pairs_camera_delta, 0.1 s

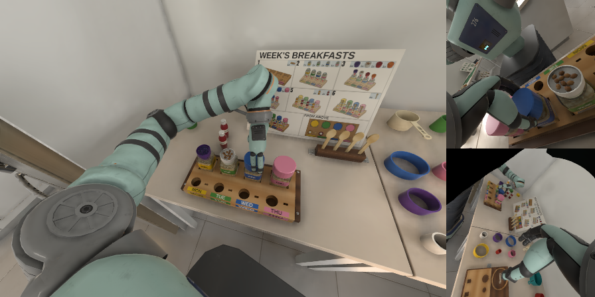R 632 55 -25, 12 62 77, -56 -60 57, 64, tips 12 1 105, 18 78 105, 4 78 105. L 92 35 436, 13 63 77, 3 -77 63, 51, tips 13 -8 105, 18 -72 105, 3 -71 105. Base. Head 33 40. Camera 1278, -12 -62 -77

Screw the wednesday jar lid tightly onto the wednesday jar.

R: position x=+0 y=+0 z=+0 grip=+1 thumb thumb_x=+0 thumb_y=+0 thumb_z=+0 index index_x=+0 index_y=+0 index_z=+0 | L: position x=-1 y=+0 z=+1 rotation rx=+0.2 ry=+0.3 rz=+0.6 grip=-11 thumb thumb_x=+0 thumb_y=-4 thumb_z=+0 index index_x=+0 index_y=+3 index_z=+0 middle middle_x=+0 middle_y=+2 middle_z=+0 | base forward=+0 left=+0 turn_left=+0.0
